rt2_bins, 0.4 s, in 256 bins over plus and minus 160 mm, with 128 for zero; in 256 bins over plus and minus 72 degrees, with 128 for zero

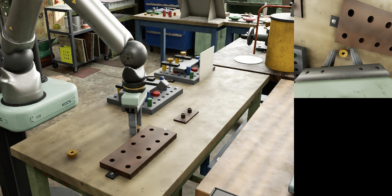R 554 17 18, 0 0 -100, 34 -94 0, 45. Base. Camera 1055 -666 483, -51 76 -40, 83 55 -2

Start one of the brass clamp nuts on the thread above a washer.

0 128 128 127 128 128 129 243 128 128 128
